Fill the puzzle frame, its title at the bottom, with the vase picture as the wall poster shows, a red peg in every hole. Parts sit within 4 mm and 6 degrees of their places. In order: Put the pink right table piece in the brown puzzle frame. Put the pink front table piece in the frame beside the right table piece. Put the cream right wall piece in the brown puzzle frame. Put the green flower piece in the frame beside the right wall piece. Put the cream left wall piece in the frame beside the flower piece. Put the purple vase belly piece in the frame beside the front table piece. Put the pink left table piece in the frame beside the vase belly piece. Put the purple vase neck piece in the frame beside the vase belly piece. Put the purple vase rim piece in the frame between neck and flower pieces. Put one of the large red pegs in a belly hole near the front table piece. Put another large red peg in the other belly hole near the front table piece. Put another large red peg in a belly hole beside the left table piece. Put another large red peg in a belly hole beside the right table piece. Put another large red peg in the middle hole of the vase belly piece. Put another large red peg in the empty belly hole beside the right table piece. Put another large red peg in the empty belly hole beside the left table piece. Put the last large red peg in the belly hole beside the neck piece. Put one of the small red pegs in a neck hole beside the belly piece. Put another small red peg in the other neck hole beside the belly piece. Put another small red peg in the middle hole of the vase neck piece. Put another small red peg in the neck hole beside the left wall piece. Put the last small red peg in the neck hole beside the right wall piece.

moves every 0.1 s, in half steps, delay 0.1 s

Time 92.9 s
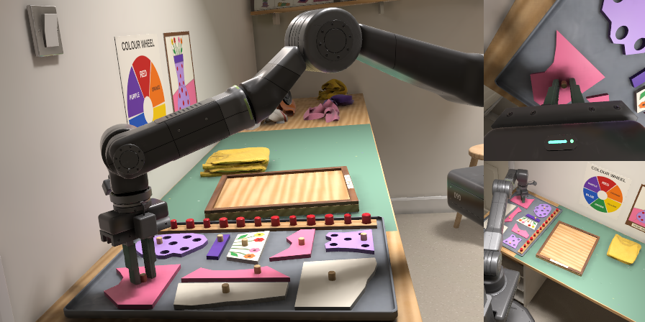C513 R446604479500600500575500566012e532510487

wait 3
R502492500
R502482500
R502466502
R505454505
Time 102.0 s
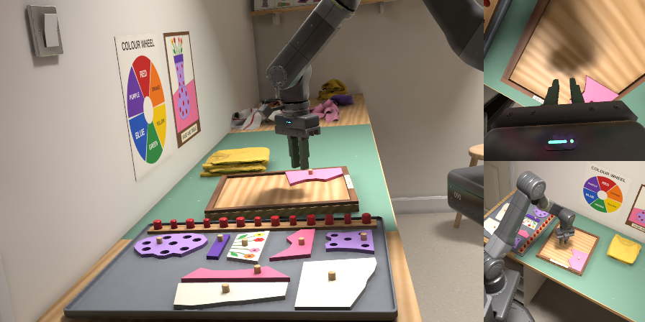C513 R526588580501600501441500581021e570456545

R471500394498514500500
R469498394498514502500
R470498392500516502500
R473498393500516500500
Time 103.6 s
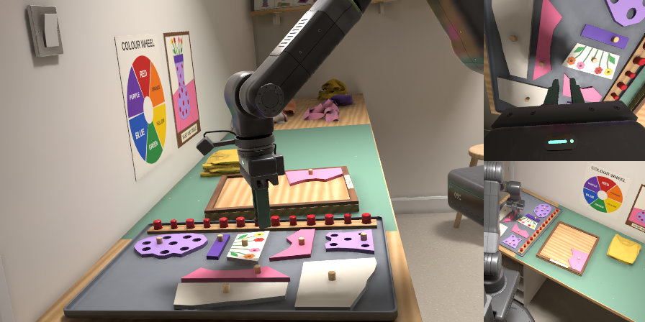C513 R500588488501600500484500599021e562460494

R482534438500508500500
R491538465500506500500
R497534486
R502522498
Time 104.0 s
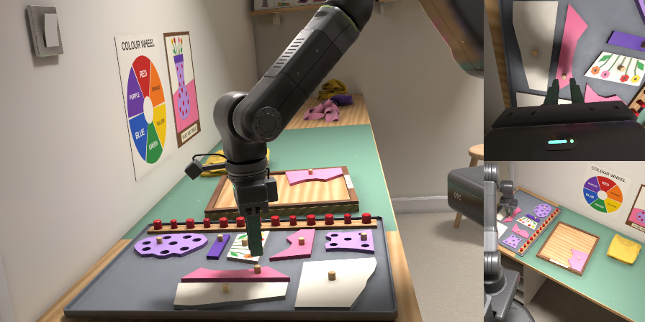C513 R496596476501600501490500600021e558467485

R500510502
hold
hold
R502498502
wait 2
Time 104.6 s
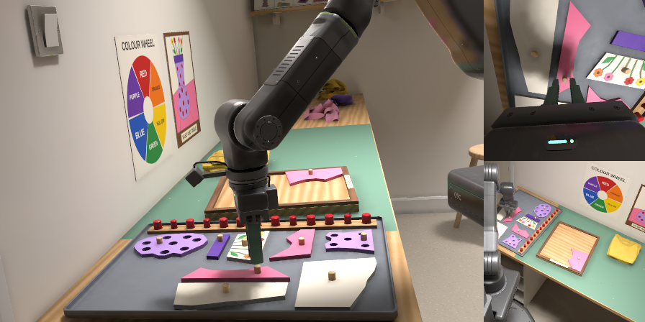C513 R496598476500600500490500600021e557469484

R503498504
hold
hold
hold
R500516502
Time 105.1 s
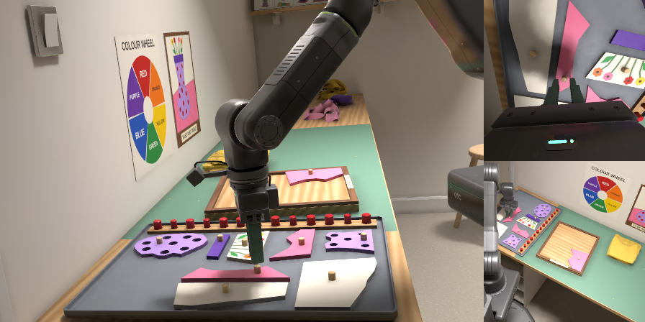C513 R496598477500600500490500600021e557469484

R500530502
R500530500
R502518500
R502508502
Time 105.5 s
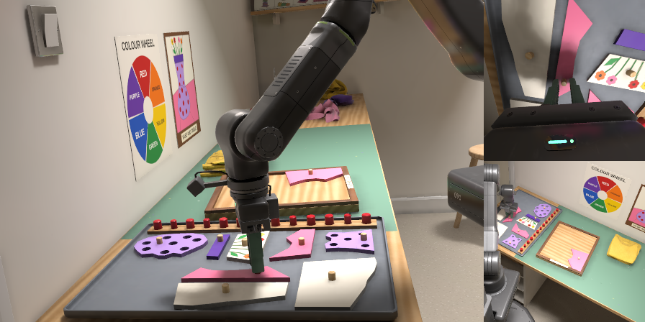C513 R496603477500600500490500600021e554472483

R502502502
hold
R502498500500500500486
hold
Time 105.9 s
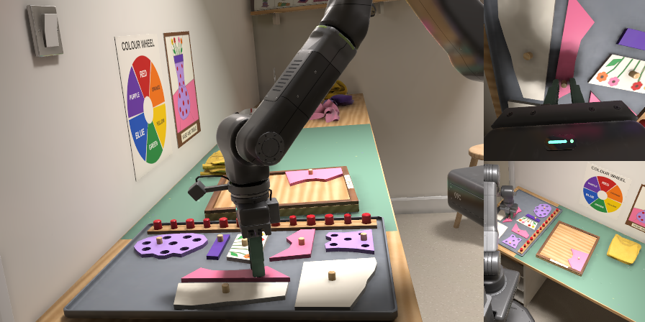C513 R496604477500600500490500600021e554473483

hold
hold
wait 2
R500492502
R500484502
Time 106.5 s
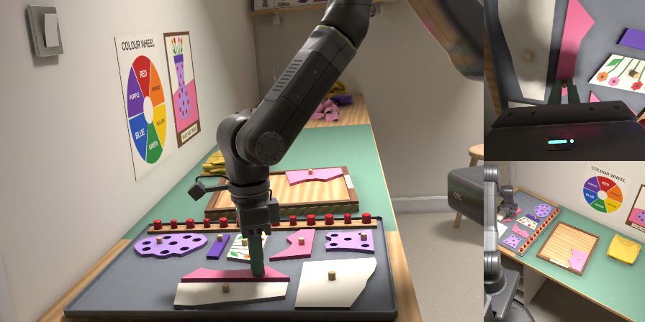C513 R496604476501600500490500600011e554473483

R502470502
R505456503498498500500
R510440520500492500500
R519434543500484500500
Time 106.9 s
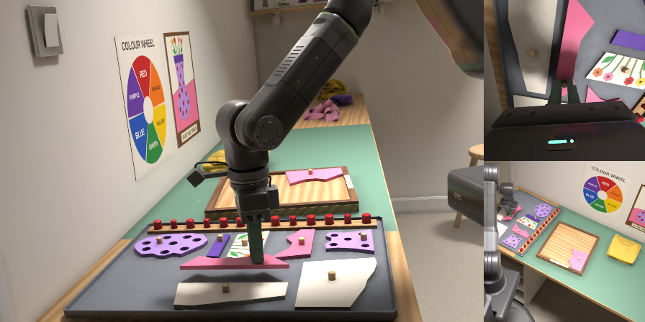C513 R497597477500600500489500599011e557469485

R532448569500472500500
R542470589500464500500
R546486599500460500500
R549494602500460500500
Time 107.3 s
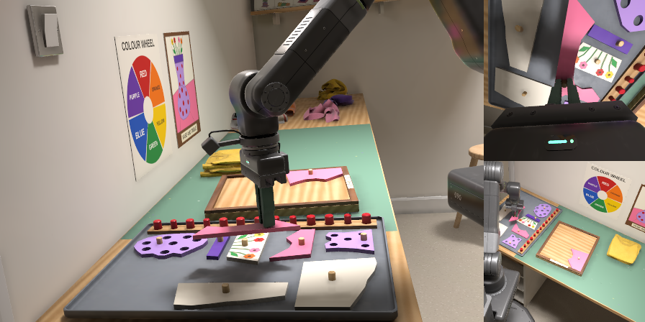C513 R504587493500600499467501595011e563459494

R549498602502458500500
R549500600502458500500
R549500600502458500500
R549498602502460500500
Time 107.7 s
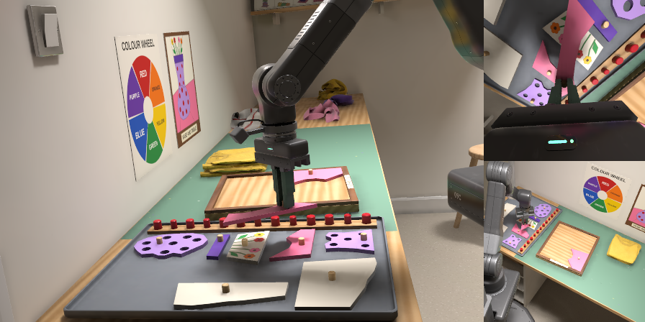C513 R514587515500600499440501580011e567454505

R549498602500460500500
R547498601500458500500
R547498601502458500500
R549498600502458502500
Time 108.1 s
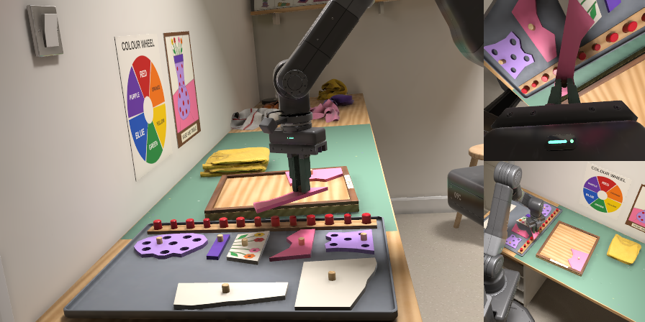C513 R523587537501600499418501558011e570451517

R549500600502458502500
R549498600502458500500
R549498600502460500500
R549498600502460500500
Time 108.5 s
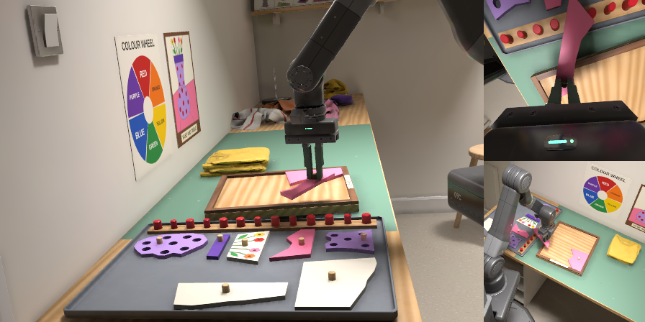C513 R534587559500600500405500530011e574450530

R549500600502458500500
R546500599500458500500
R546504599500460500500
R545508593502462500500
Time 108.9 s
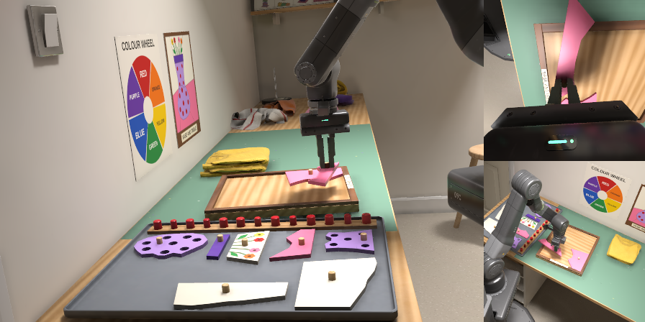C513 R543587581500600499400500500011e578450543

R534524569502470500500
R520536541502482500500
R507538517502492500500
R503530504
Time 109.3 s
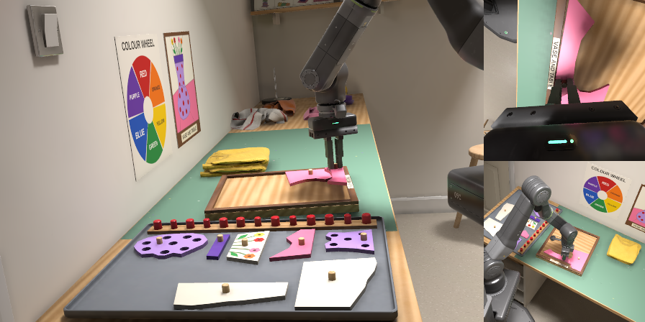C513 R550593594500600500402500481011e577455554

R502516498
R502506498
hold
hold
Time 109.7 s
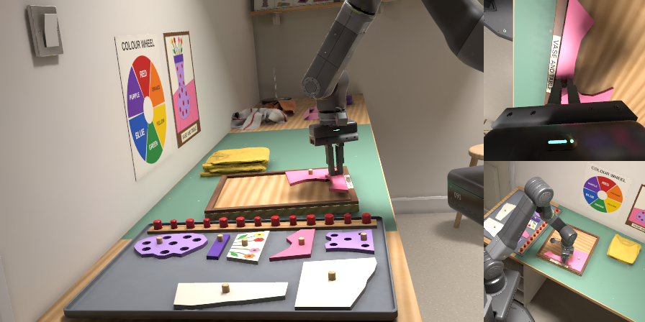C513 R550597594500600500402500481011e575457556

hold
hold
R499498496
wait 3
R502504498
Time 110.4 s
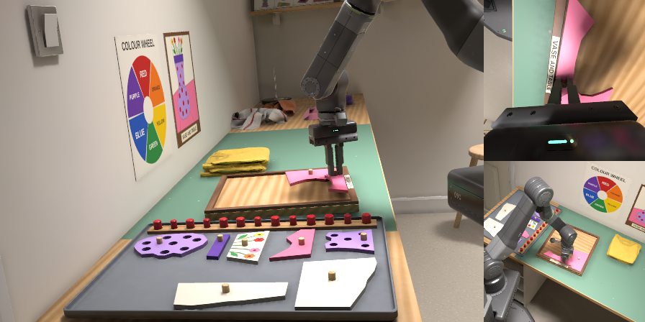C513 R549597594500600500402500481011e575457556

R502510498
R502512498
R502512500
R505508503
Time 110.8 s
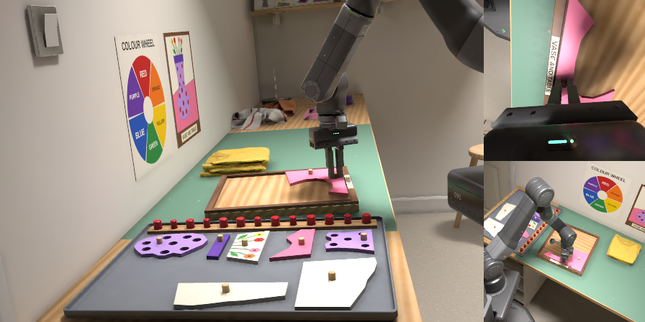C513 R549599593500600500402500481011e574458556

R505502507
R505498505
R505498503
hold
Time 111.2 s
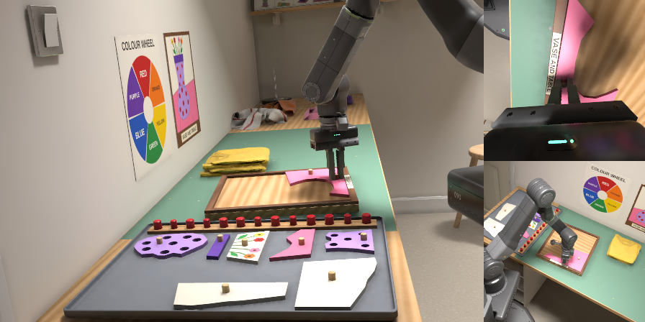C513 R550600595500600500402500481011e573459558

hold
hold
R502500498500500500510
hold
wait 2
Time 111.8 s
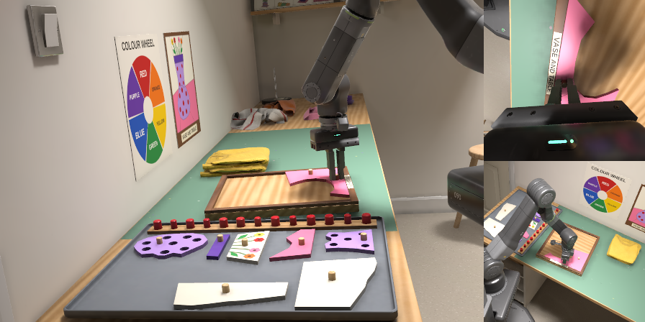C513 R550600595500600500402500481014e573459558

hold
hold
R502494500
R502488500
R502478498
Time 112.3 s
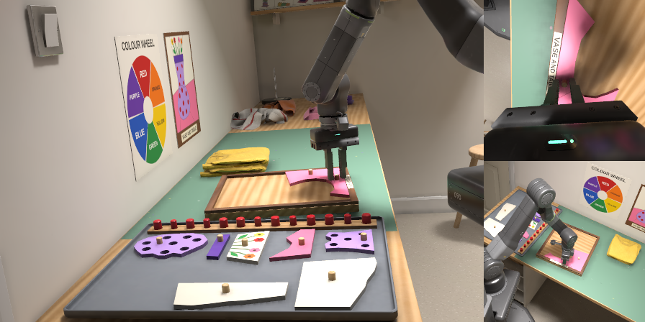C513 R550599595500600500402500481021e574459558

R500464498
R496454482
R493450453
R486460421
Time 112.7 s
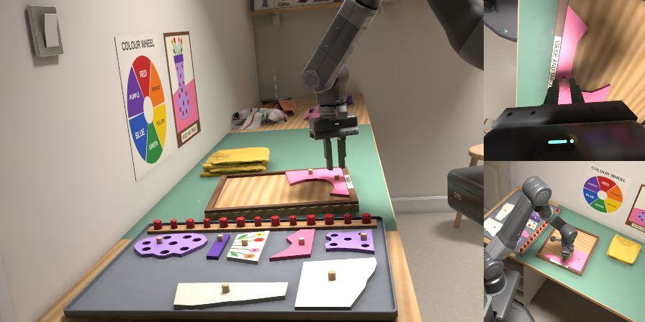C513 R550592592500600500402500481021e577455554

R482480402
R480496392
R480500390
R480498390
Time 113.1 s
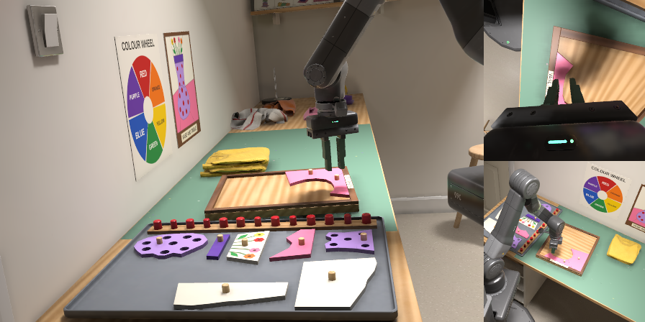C513 R546588571500600501402501481021e579449541

R482498389
R480500388
R480500388
R480500390
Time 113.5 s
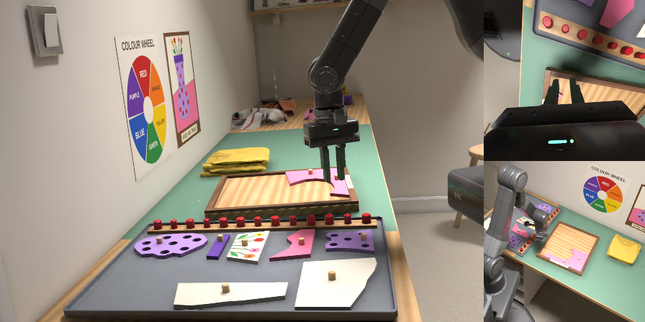C513 R541588548501600501402501481021e578447526

R480498390
R480500388
R480500388
R480500390
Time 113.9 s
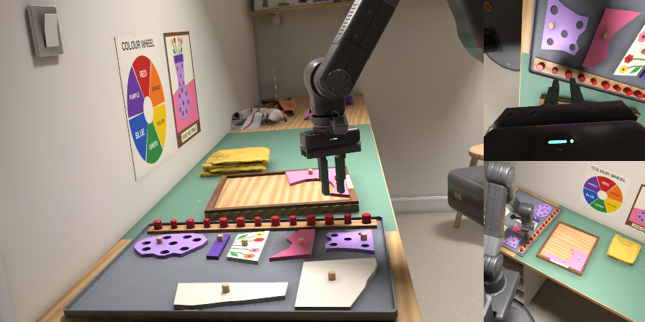C513 R537588524500600501402501481021e577447512

R478498390
R478500390
R480500390
R478500388
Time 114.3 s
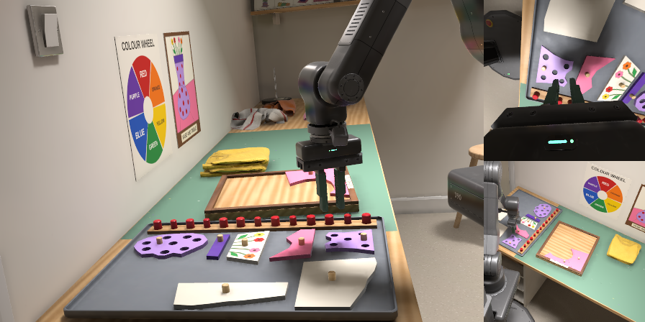C513 R533588500500600501402501481021e578448499

R478498388
R478502390
R480508392
R484520407
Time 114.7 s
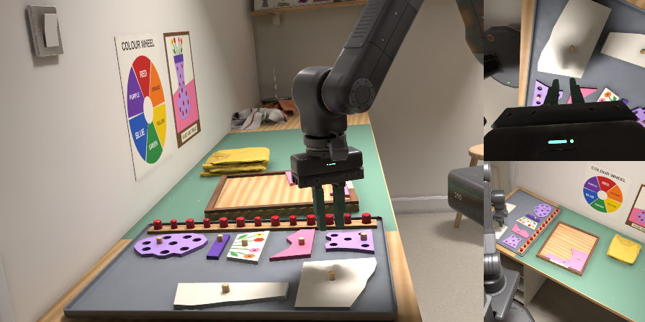C513 R528588476500600501402501481021e578451487

R489532433
R492538461
R497536484
R500524498
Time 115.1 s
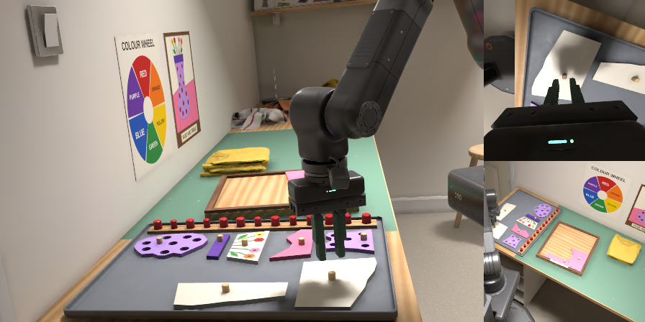C513 R526596463500600501402501481021e574458476

R502510502
hold
hold
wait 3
R501498504
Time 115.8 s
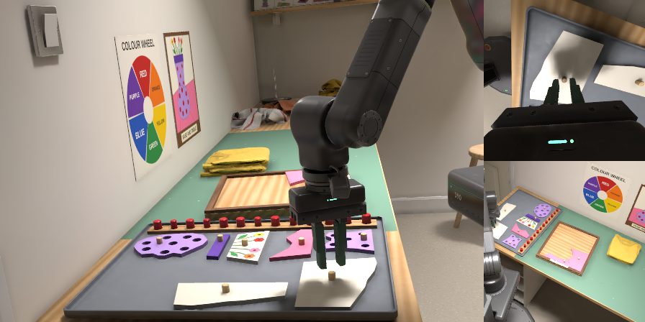C513 R526598463500600501402500481021e572460475

hold
hold
hold
R502516502
R502530502
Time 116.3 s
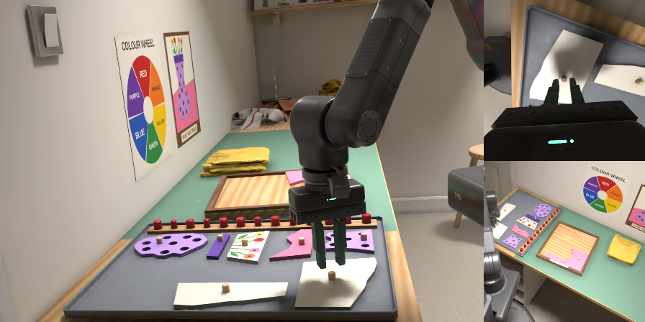C513 R526598463500600501402500481021e572460475

R502530502
R500518502
hold
R500502502
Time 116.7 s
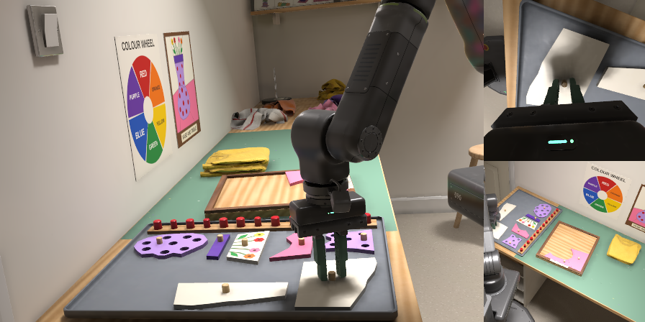C513 R526603464500600501402501481021e569463473

R502500502498500500486
hold
hold
hold
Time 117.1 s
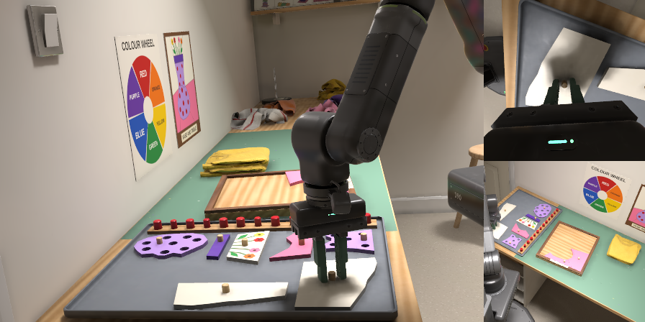C513 R526604464500600500402500481021e569464473

hold
hold
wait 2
R500492502
R500482502
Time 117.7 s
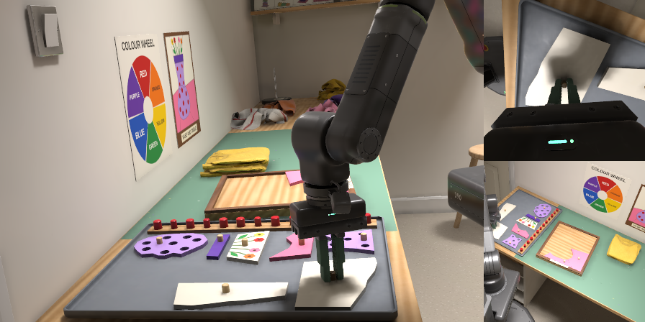C513 R526604464500600500402500481011e569464473

R502470502
R501458504
R498440521500506500500
R493434544500512500500
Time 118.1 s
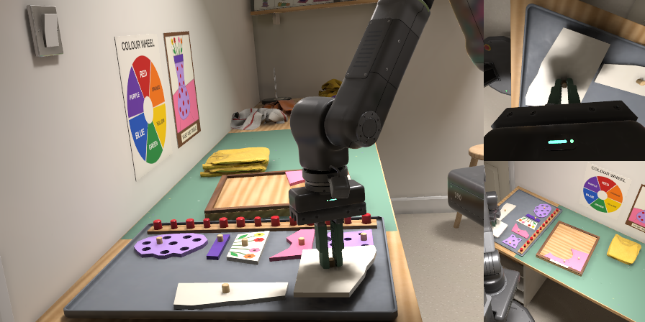C513 R526597464500600500402500481011e572460475

R489448576500520500500
R487468596500526500500
R485486609500530500500
R483494611502532500500
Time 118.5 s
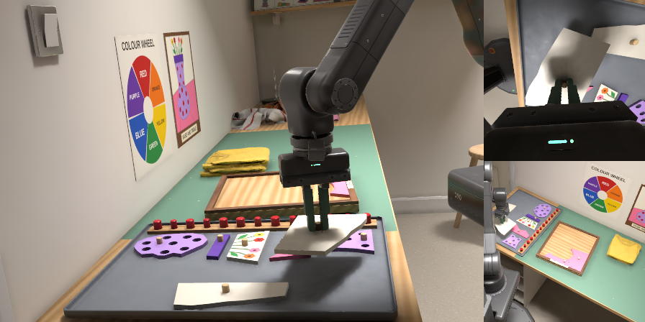C513 R523587481500600499400500498011e575453487

R483498609502532500500
R485498609502530500500
R485500611502530500500
R483500611500530500500
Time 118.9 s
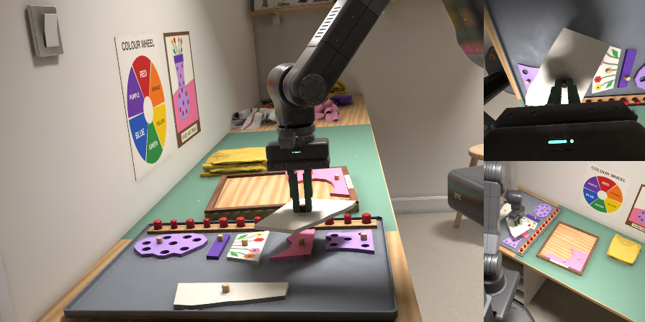C513 R519587505501600500402501521011e572452499

R483498609500532502500
R483498609502532502500
R483498609502530500500
R483498609502530500500
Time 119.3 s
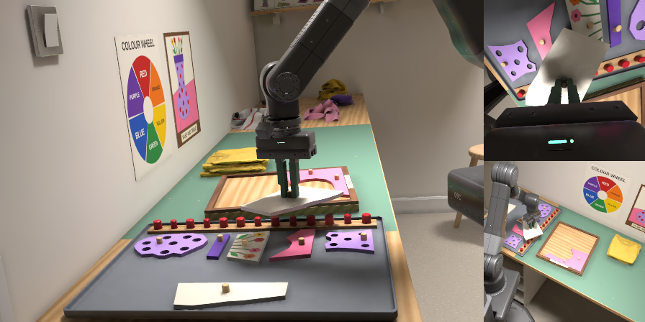C513 R515587528500600500410501543011e568453512

R483498609500530500500
R483500607500532502500
R483498607502532500500
R485498609502530500500
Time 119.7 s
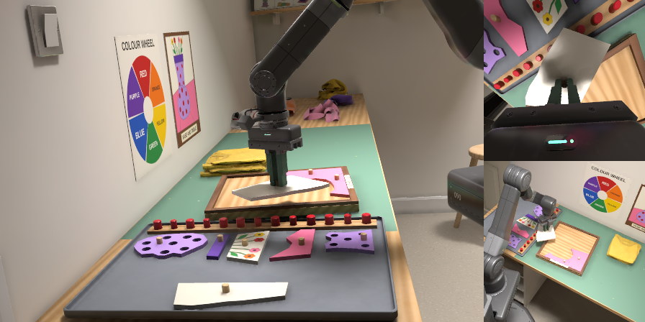C513 R511587552500600499422501563011e564456526

R485498609502530500500
R485498607500532502500
R483498607500532502500
R485498607502530500500
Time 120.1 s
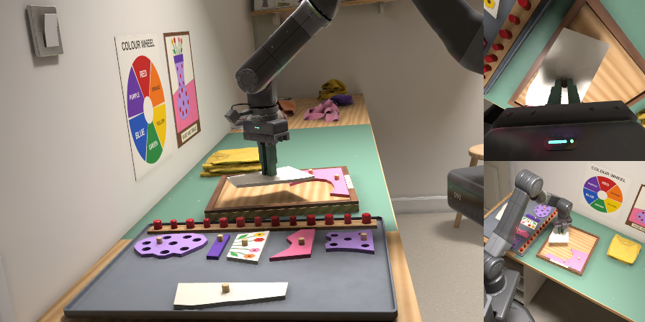C513 R507587576500600499439501579011e561461539

R485498607502530500500
R485498607500530500500
R485502607500530500500
R485508601502530502500
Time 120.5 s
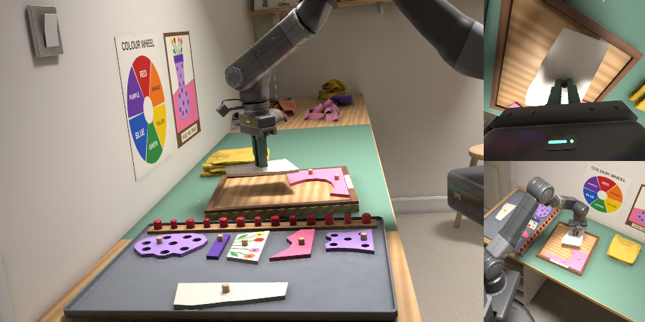C513 R503587599501600499459501591011e559469552

R490524573502522502500
R494536542500512500500
R497536515
R501528504
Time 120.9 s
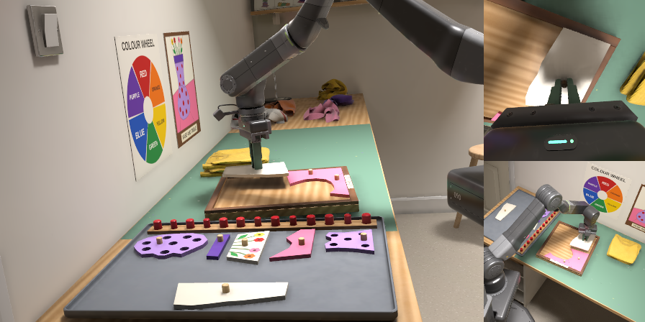C513 R501594613501600499472501596011e555479562

R502514500502500502500
R502504498
hold
hold
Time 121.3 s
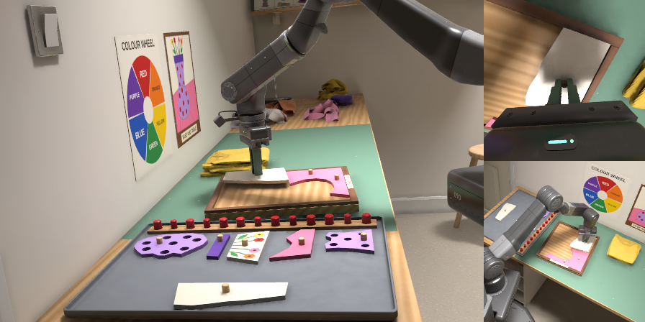C513 R501597613500600500472500596011e554481563

hold
hold
hold
R503496495
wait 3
R502500500
R502502500
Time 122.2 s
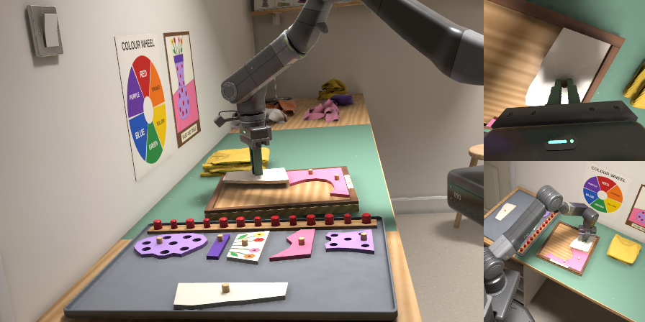C513 R501597613500600500472500596011e554481562

R502502500
hold
hold
R504498497
